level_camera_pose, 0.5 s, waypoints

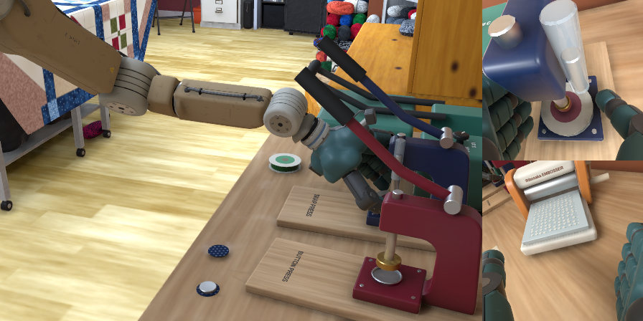R -104 498 167, 70 40 59, 50 31 -81, 156, tips 0 -96 181, 43 93 184, 14 93 184, -14 93 184, -43 93 184. L 302 527 1005, 81 58 -7, -26 24 -94, 91, tips 0 60 181, 43 -57 183, 14 -57 183, -14 -57 183, -43 -57 183. Camera 609, 0 42 91, 100 0 0
R474625292570540559550531419156t500500500i500500500m500500500r500500500l500500500 L575632501581558493474524406091t500500500i500500500m500500500r500500500l500500500

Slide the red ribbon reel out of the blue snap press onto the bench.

L576632502581558494474526407062t500485500i500517500m500517500r500517500l500517500
